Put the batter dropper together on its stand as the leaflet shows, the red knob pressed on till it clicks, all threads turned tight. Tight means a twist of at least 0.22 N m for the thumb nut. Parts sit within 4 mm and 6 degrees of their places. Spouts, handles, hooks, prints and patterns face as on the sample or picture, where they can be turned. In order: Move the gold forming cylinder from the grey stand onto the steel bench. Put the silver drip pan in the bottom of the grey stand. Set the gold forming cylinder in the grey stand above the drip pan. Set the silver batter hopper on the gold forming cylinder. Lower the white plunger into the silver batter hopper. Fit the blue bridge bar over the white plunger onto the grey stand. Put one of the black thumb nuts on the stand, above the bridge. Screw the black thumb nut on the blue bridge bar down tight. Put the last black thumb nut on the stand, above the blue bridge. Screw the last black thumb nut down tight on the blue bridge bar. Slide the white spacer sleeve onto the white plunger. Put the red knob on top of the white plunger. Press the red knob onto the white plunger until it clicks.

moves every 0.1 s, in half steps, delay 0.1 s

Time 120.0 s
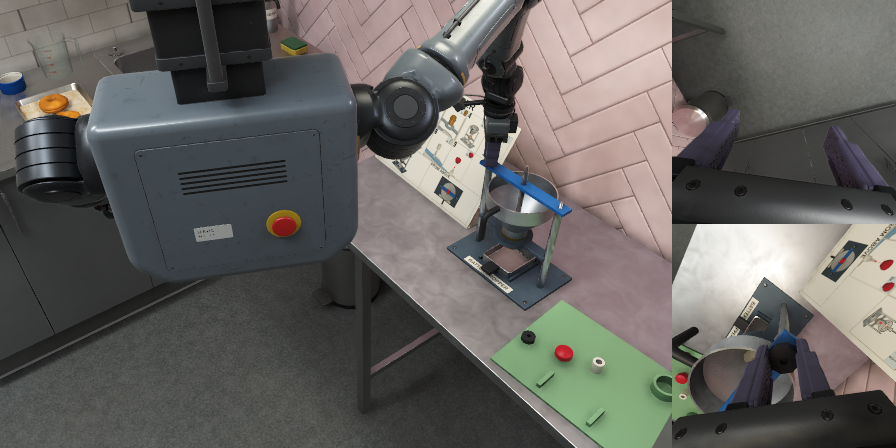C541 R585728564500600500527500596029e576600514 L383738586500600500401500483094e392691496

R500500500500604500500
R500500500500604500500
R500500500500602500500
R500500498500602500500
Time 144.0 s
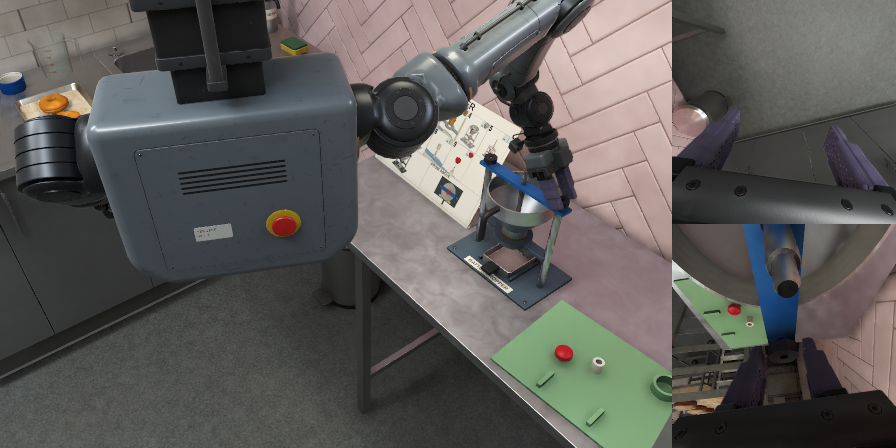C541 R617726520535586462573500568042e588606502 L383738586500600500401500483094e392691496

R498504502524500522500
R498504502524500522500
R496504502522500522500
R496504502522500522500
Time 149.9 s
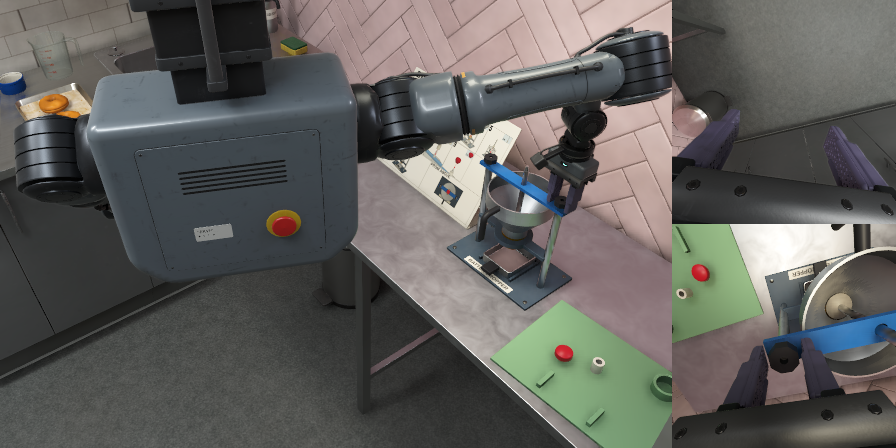C541 R615727521500600500442500582039e603615462 L383738586500600500401500483094e392691496

R502500500500410500500
R500502500500398500500
R500502500500396500500
R500500500502396500500
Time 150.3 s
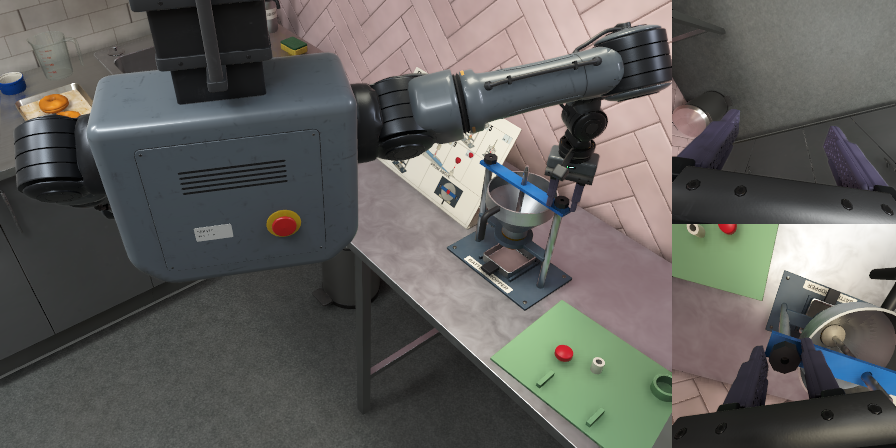C541 R615728522500600500402500522039e602613464 L383738586500600500401500483094e392691496

R500500500500398500500
R500500500500398498500
R500500500500396500500
R500498500500396500500
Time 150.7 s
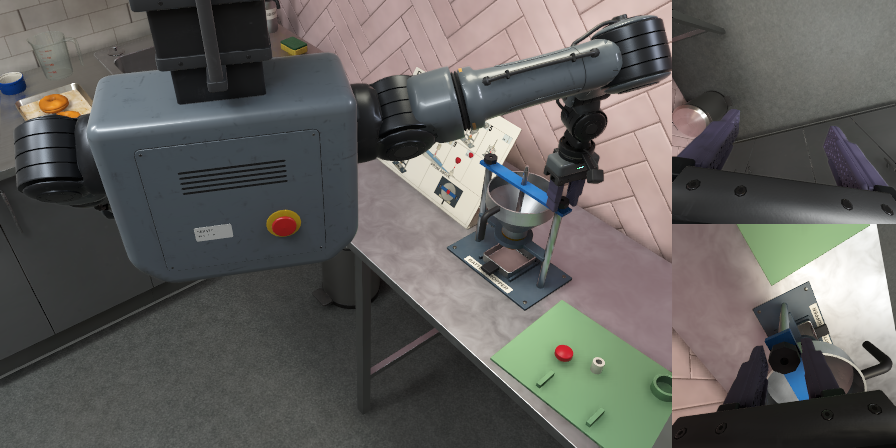C541 R615728521500600500415500447039e602610465 L383738586500600500401500483094e392691496

R500500500500396500500
R500500500500398500500
R500500500500396500500
R500500500500396500500e498492506
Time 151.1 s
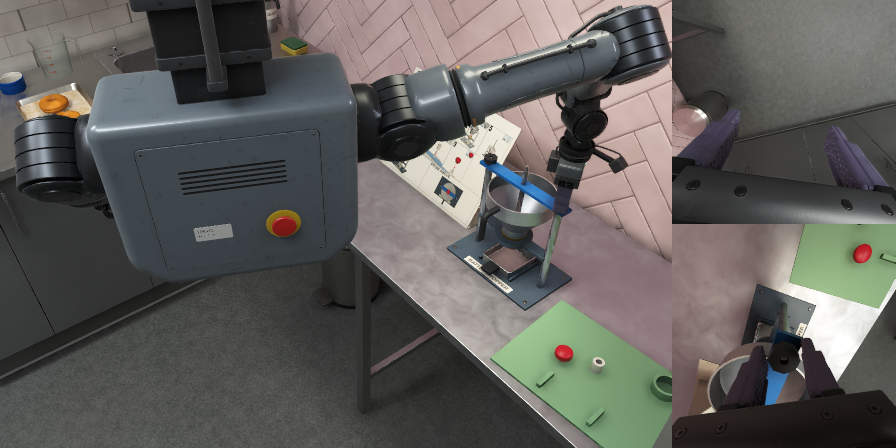C541 R615728521500600500478500403039e601608467 L383738586500600500401500483094e392691496

R500500500500396500500
R500500500500398500500
R500500500500396500500
R500500500502396500500
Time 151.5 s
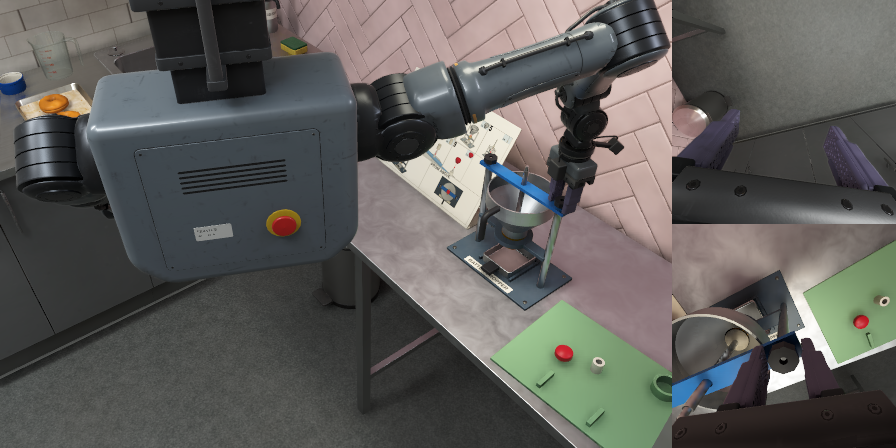C541 R615728521500600499553500415039e600605470 L383738586500600500401500483094e392691496

R500500500502398500500
R500500500500398500500
R500500500500396500500
R500500500500396500500
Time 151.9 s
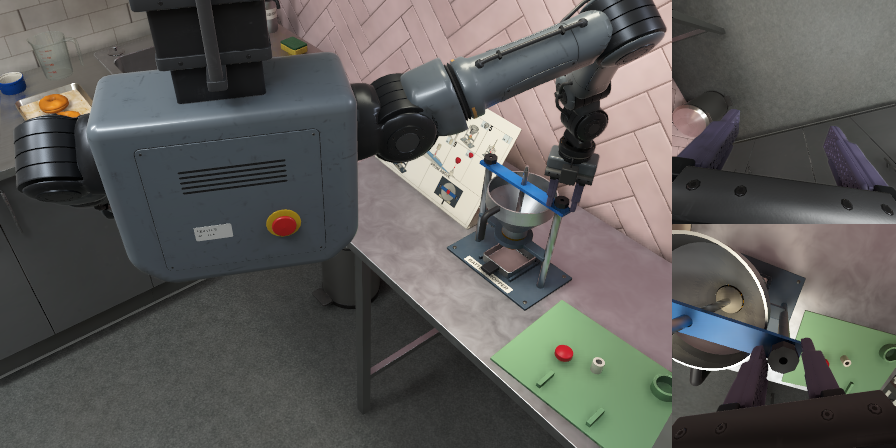C541 R615728521500600500597500478039e598602473 L383738586500600500401500483094e392691496

R500500500500398500500
R500500502500396500500
R500500500500396500500
R498500500500398500500
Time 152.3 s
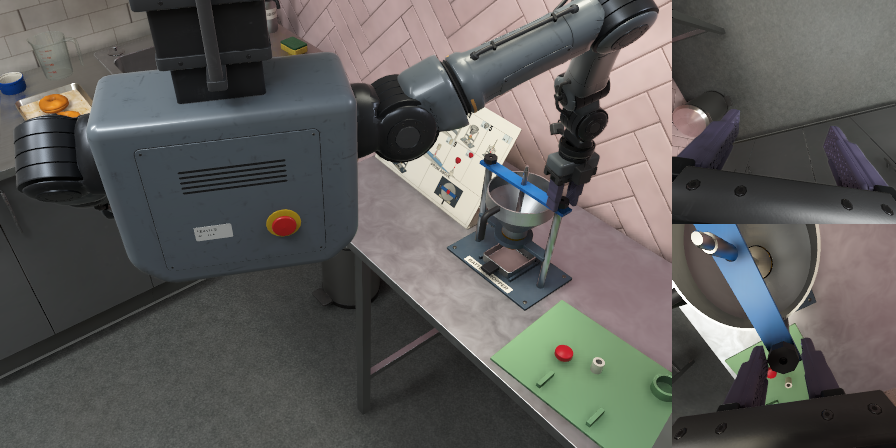C541 R615728521500600500579500561039e596598478 L383738586500600500401500483094e392691496

R500498500500396500500
R500500500500396500500
R500500500502412500500
R500500500500454500500
